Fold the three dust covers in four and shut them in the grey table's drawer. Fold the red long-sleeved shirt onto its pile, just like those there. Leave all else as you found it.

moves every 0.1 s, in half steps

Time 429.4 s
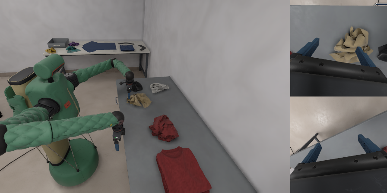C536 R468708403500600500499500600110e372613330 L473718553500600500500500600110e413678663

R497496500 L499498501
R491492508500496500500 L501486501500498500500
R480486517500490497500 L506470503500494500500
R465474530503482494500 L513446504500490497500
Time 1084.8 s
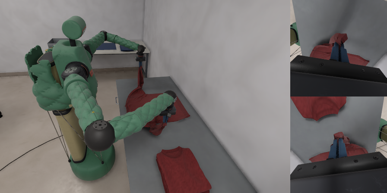C536 R547689435500600500403500476004e462617342 L496688661500600500598500520004e380616710

R508478524500460500500 L516478482500540500500
R507478525500460500500 L517478481500540500500
R507478525501460499500 L517478481500540500500e538484494
R507478525501460499500e531488522 L517478483500540500500
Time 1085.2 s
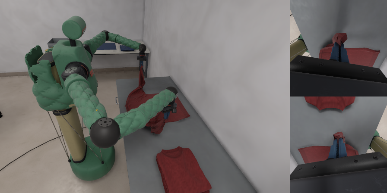C536 R548685440500600500412500453004e466616345 L499685658500600500600500495004e385614710

R507480522500460500500e531486522 L516480482500540500500
R507478522499460499500e531486522 L515480481500540500500
R504486522500460500500e528494520 L512486484500540500500
R503486521500460500500e528490522 L512484484500540497500
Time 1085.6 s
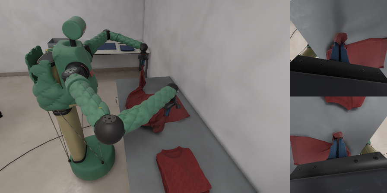C536 R551681445500600500431500427004e470613348 L503681654500600500593500464004e390611709

R500488518500460500500 L509488484499540499500
R500488518500460500500 L506490484500540500500
R500486518500460500500 L508488485500540500500
R500490518500460500500 L506490484500540500500
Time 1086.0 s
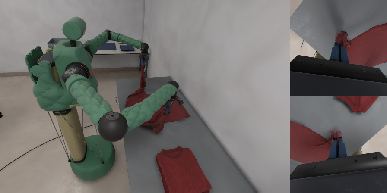C536 R551679449500600500455500411004e473612350 L505679651500600500579500439004e392612708

R498490517501460499500 L508490485500540500500e531490493
R500490518501460499500 L508488483501540499500
R500488518500460500500 L508488483501540499500
R501490517500460500500 L506490484500540500500
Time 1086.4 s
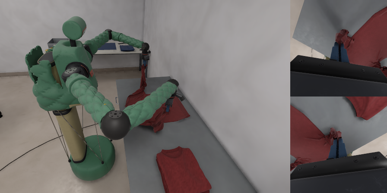C536 R551678453500600500482500402004e475611352 L507678647500600500559500419004e396610707

R501488517500460500500 L508490485500540500500
R500488518500460500500 L509490484500540500500
R498488520500460500500 L508490483500542500500
R500490518500462500500e524492521 L506488484500540500500e533492490
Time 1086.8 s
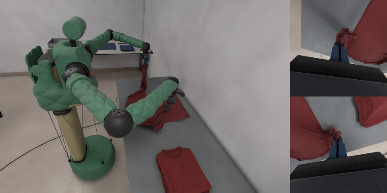C536 R552676457500600500510500401004e478611354 L510676644500600500533500406004e399610706

R499492513500468500500 L506490487500532500500e525488493
R499492510501476499500 L504490490500522500500e525496493
R497494506501486499500 L500496494500512500500e517502496
hold
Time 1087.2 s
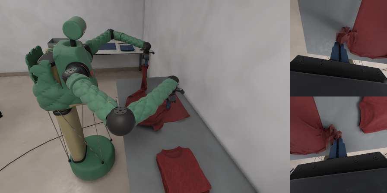C536 R552675459500600501528501404004e479610355 L511675642500600500517500401004e401609706

hold
hold
hold
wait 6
R510498509500496500500 L514496496500506500500
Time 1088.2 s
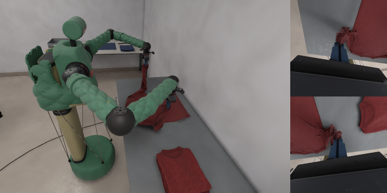C536 R552675459500600501528501404004e479610355 L511675642500600500517500401004e401609706

R525498520499490499500 L534498492500512500500
R546500536499482499500 L556500488500520500500
R559502545500476500500 L570502488500524500500
R564502552500474500500e566494570 L580500486501526499500e586492467
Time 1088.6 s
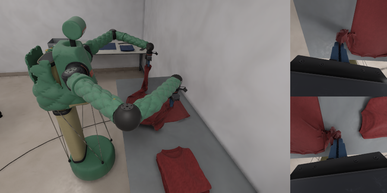C536 R561676466500600500538500408004e487610363 L521676640500600500505500400004e411608703

R561502552501474499500e563494570 L578502484501526499500e583490464
R558504552500476497500e561496573 L574504483500524497500
R554510551501478499500 L570510482499522499500
R553518552501482499500 L570518479500516500500
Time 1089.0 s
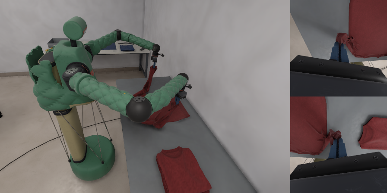C536 R574678476500600500553500415004e498608375 L537678637500600500488500401004e425607696

R553526552500488500500 L570526479501510499500
R553534552499492499500 L569532476501508499500e581514454
R550534552500494497500 L567536476500508497500e575516455
R547536553501494499500 L565534475500508497500e575518452
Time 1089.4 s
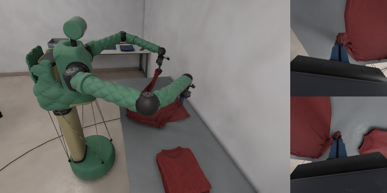C536 R584684486499600500559500419004e507611388 L550683633499600500482500402004e439609689

R545534551501492499500 L561534477501508499500
R536524543 L550524480
R526518531500496497500 L537518485500504500500
R512506513 L517508493
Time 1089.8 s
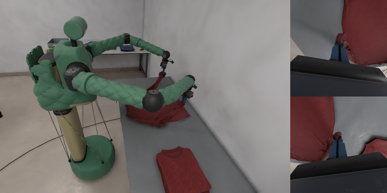C536 R593691496500600500562500422004e513614398 L563691629500600500477500403004e449612682

R502500504500498500500 L503500497
hold
hold
hold
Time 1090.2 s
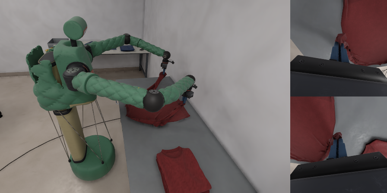C536 R594691497500600500563500422004e513615399 L564691628500600500477500403004e449613681

hold
L500498500
R499498499 L500498500
hold
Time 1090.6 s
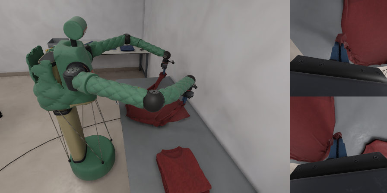C536 R594692497500600500563500422004e514615399 L564692629500600500477500403004e450613681

hold
hold
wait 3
R500498482500502500500e505506510 L494498516
R502500462500504500500e498506496 L486498533500496500500
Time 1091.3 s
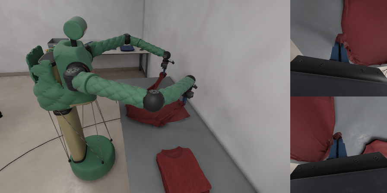C536 R594692496500600500563500422004e513615399 L564692629500600500477500403004e449613682

R505500437500508500500e490508481 L478500558500492500500
R506500425500508500500e487508475 L473500570501492499500
R508502413500510500500 L469502582500490500500
R509500414500510500500 L471500581500490500500e473508519
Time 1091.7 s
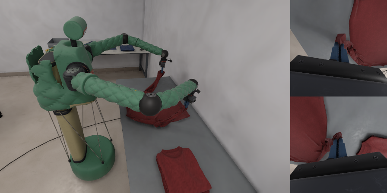C536 R596692481500600500558500419004e509615390 L559692643500600500482500402004e441614688

R509504412500510500500 L469504582500490500500e473512519
R509506412499510499500 L471504581500490500500e474514517
R508510413499510499500 L469510580500490500500e475516516
R505516416500510500500 L468516578500490500500e481514512
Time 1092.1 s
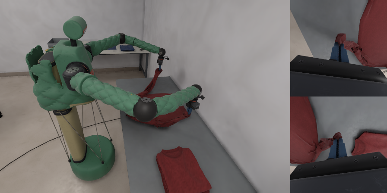C536 R598694464500600500552500414004e503616381 L554694660500600500490500401004e432615693

R501522421500510500500 L467522573501490499500e482514511
R500526419500510500500 L466526571501490499500
R495534418500512500500 L461532570500488500500
R496532421500512500500e485518481 L463532569500488500500
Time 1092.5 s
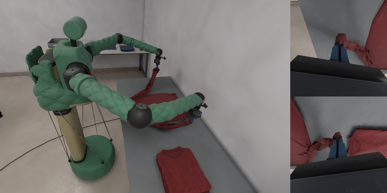C536 R598700447500600500545500411004e497619373 L547700675500600500497500400004e423617698

R494534422499512499500e491518486 L461536567500488500500
R497534425499510499500e491518489 L463536566500490500500
R496530435500508500500e497520495 L469530556500490500500
R497520455500506500500e501514501 L478520537
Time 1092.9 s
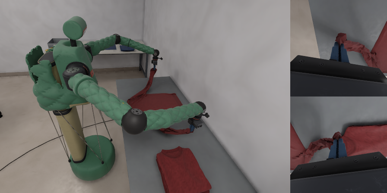C536 R598708432500600500539500408004e492622367 L540707688500600500505500400004e416621701

R497508476 L487508521501496499500
R498502490
hold
hold
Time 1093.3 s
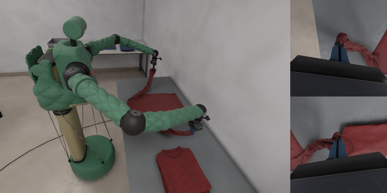C536 R598709429500600500537500407004e491622366 L539709691501600500506500400004e415621702

hold
hold
R497496500
R494494500 L496494499
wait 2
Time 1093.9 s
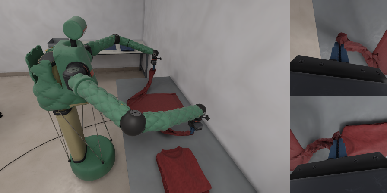C536 R597709429500600500537500407004e491622365 L538709690501600500506500400004e414621702

hold
hold
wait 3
R501494517500508500500 L509494484500492500500
R505492539500518500500 L521492468500484500500
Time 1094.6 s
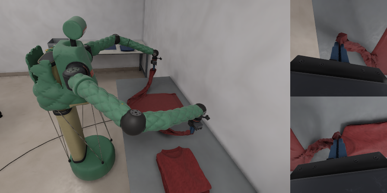C536 R598708432500600500534500406004e491622366 L540708688501600500510500400004e415621702

R511490566500528500500 L538490448500474500500
R514488580500534500500e550500561 L546488437500466500500e573500466
R515486591501538499500e552496568 L553484426500462500500e583498461
R514484590501538499500 L553482426500460500500e580498459
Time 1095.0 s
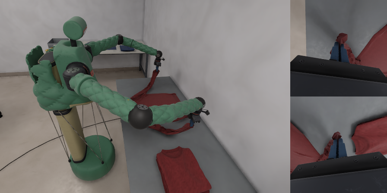C536 R601707448500600500510500400004e499621375 L550706675500600500533500406004e426620697

R512484589500540500500 L550484426500460500500e580500456
R512484589500538500500 L548484425500462500500e582502453
R511486593500538500500 L550488424500462500500e579506450
R509490592501538499500 L548492422499462499500e578504449
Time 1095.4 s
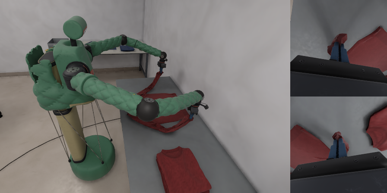C536 R604704467500600500483500402004e507619386 L561704660500600500558500419004e438618690

R504498595500538500500 L545496420500462497500
R502498591500536500500 L542496420501464499500
R498502592500536500500 L538502419500464500500
R498502595501536499500e539512586 L538504413500464500500e576514439
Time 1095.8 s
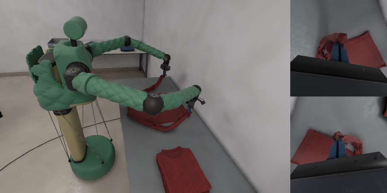C536 R605705486500600500458500409004e513620398 L570705643500600500577500436004e449619682

R497502594501536499500e538510590 L538504413500464500500e576510436
R497502594500536500500e536514591 L538504416500464500500e573512434
R495504595500536500500e535516596 L539504414499464499500e571518432
R497504591500534500500 L537504420500466497500e568518432
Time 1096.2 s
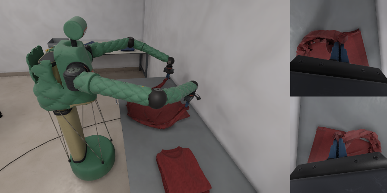C536 R605707505500600500436500423003e519620412 L578707626500600500590500457004e460619672

R497502575501530499500 L530502430501470499500
R497500554500522500500 L520498451500478500500
R499498526 L508496473500488500500
R495496512500504500500
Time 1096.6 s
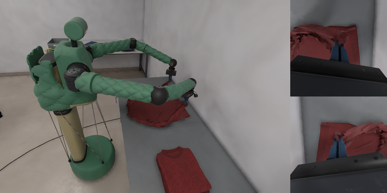C536 R605708515500600500427500432003e522621422 L582707617500600500595500470004e467619665

hold
hold
R499498499
hold
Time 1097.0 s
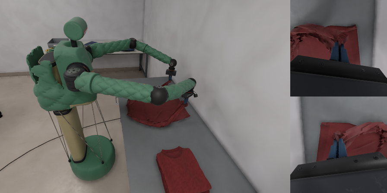C536 R605707515500600500427500432003e522621422 L582707617500600500595500470004e467619665

hold
hold
L497496500
hold
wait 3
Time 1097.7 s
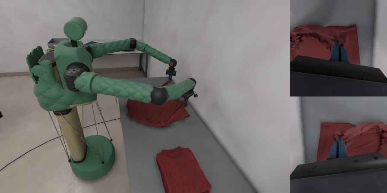C536 R605707515500600500427500432003e522621422 L582707618500600500595500470004e467619665

R498502487500502500500 L501508511500494500500
R497508476500504500500 L501520525500486500500
R498516460500508500500 L501534544500476500500
R497520452500510500500e498518493 L503540554500470500500e513536485
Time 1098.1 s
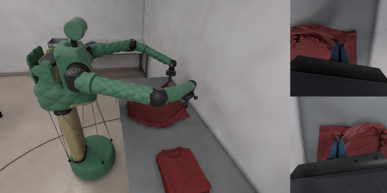C536 R605710510500600500424500435003e521623419 L583713624500600500598500481004e466622666

R497524444500512500500e494518486 L505548561500466500500e511540485
R498524442500512500500e496520486 L505550563501466499500e513542482
R498526442500512500500 L503552562501466499500e513550482
R500522443500512500500 L505552561500466500500e519550476
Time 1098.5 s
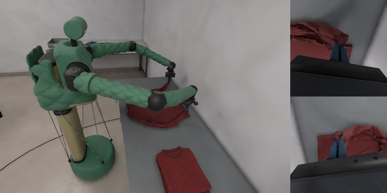C536 R605716498500600500419500441003e519624411 L584724636500600500600500505004e465627667

R498522445500510500500 L506554556499468499500e522548472
R497522446500510500500 L508558551501470499500e526552465
R497516455500510500500 L511560542501476499500
R498514466500508500500 L513566536500480500500
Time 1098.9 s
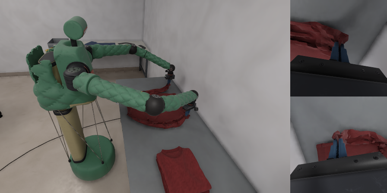C536 R605721488500600500415500447003e516626404 L587737646500600500597500524004e467635664

R499506483 L513568533500482500500
L513568530501482499500
R497496500499500499500 L510558525501486499500
L507540519501490499518
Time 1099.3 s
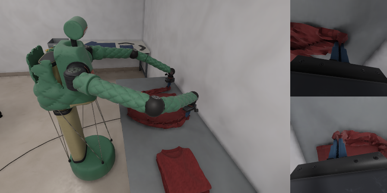C536 R605722487500600500415500448003e515626403 L590750652500600500594500535004e470645658

L502518510
hold
hold
R497496500
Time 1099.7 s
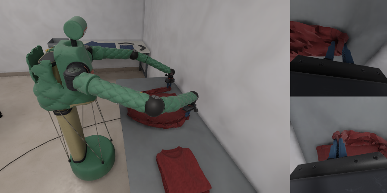C536 R605721486500600500415500448003e515626403 L590752653500600500593500536022e471647657

L497498500
L497498500500500500522e522518463
Le525518463
hold
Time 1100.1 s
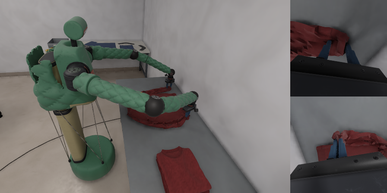C536 R605721487500600500415500448003e515626403 L590752653500600500593500536044e471647657

hold
L497492500
L497478500
R497496500 L497462500
L497438500
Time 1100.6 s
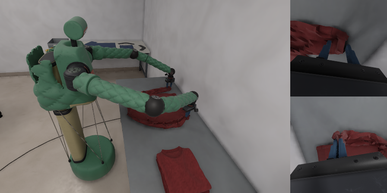C536 R605721487500600500415500448003e515626403 L590749653500600500593500536044e471645658

L497424500e512476489
L497430500
L497448500
L496472499
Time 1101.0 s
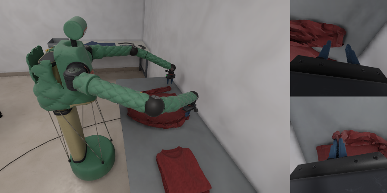C536 R605721487500600500415500448003e515626403 L590736653500600500593500536044e469637662

hold
L497498500
hold
hold
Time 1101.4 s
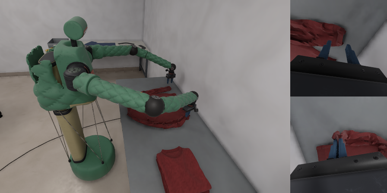C536 R605721487500600500415500448003e515626403 L590735653500600500593500536044e469637662

hold
hold
L496496502
hold
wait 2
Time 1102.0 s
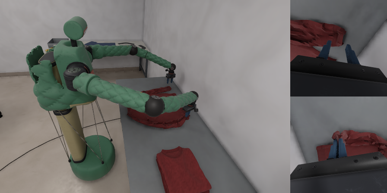C536 R605721487500600500415500448003e515626403 L590735653500600500593500536044e469637662

L483492483497496500500
L467486462493490502497
L449480443492486503500e491494510
L435476429489482506500
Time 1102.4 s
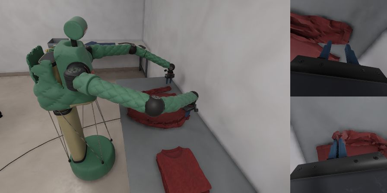C536 R605721487500600500415500448003e515626403 L586734648499600497592502540041e465634667

L429472418486480506500
L430472416486480506500
L429474415486480506500e483496517
L429474415486480506496e484498515
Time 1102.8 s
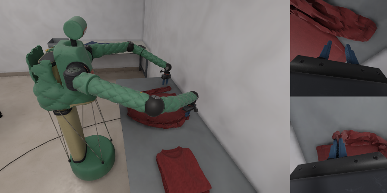C536 R605721487500600500415500448003e515626403 L570728629496599488584510553041e457630675

L430474419486480506500e485502514
L430474416485478508495e488504511
L433480413485480508500e492508506
L434490409484482509500e501514499
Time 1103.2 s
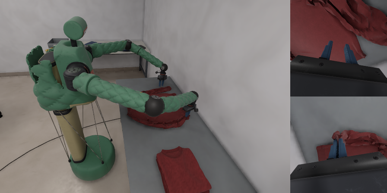C536 R605721487500600500415500448003e516626403 L557724613495597478575518564036e452628680

L437502406484484512500
L441506404485484514500
L441512404485484514500
L441512404484484512500e519530482
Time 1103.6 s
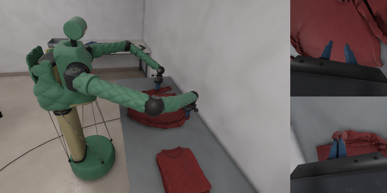C536 R605721487500600500415500448003e516627403 L545725594490594467565531569036e451631680

L442514406482486514500
L442512406485486514497
L441514404485486514500
L444512404484486512500e520536478
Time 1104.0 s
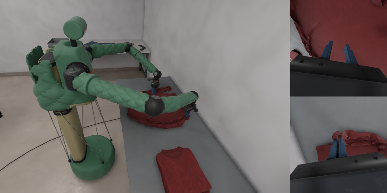C536 R605721487500600500415500448003e516627403 L533729574485589456554544572032e452636679

L442514406484486512500
L442512406484484512500
L444514407485484514500
L445512405484486515500e518546473
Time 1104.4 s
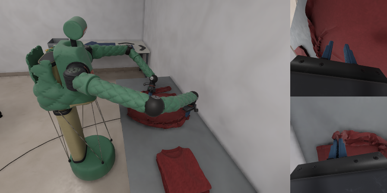C536 R605721487500600500415500448003e516627403 L522732554483582445542556571033e454643676

L444512407484486512500e520542472
L444512407484486512500e518542473
L442512406484486512500
L444512407485484514497
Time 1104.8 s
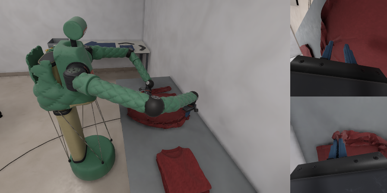C536 R605721486500600500415500448003e516627403 L511735535481574435529567568033e458650671

L447514410485484514500
L448518411485486511500e516554464
L457534419488490508500e520554456
L466550427493494505500
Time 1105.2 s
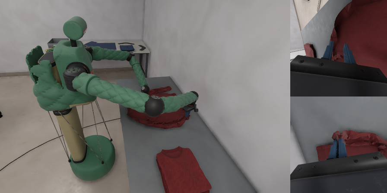C536 R605721486500600500415500448003e516627403 L501740516482566427516576563030e461658664

L479552446
L487544464
L493524483
hold
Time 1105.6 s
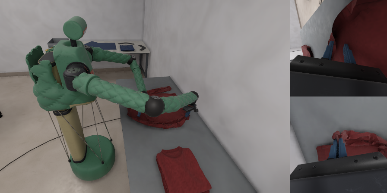C536 R605722486500600500415500448003e516626404 L498749508482565426515576563030e464665657

L497496500
hold
hold
L497498495
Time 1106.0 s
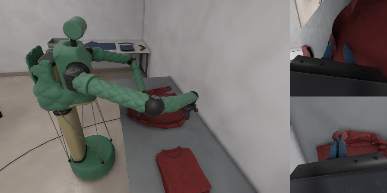C536 R605721486500600500415500448003e516626404 L498749508482565426515576563030e465665657

L495498485
L491496474
L490496467e520508472
L488496465e520506472
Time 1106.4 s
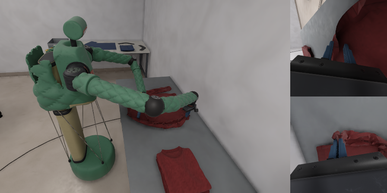C536 R605721486500600500415500448003e516627403 L497749503482565426515576563030e467665654

L488496465e520508469
L490496472e513512474
L492498479e509512481
L495498490
